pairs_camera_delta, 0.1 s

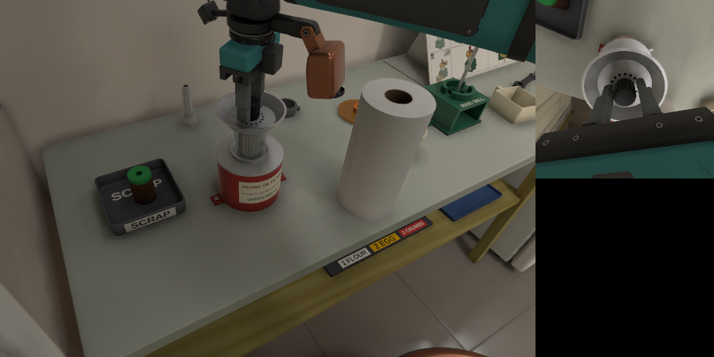R -29 -118 616, -5 71 70, 41 -62 67, 36. Camera 541, 5 -71 -70

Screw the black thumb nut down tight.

position x=+2 y=+0 z=+0 rotation rx=+1.5 ry=-16.3 rz=-16.2 grip=+6
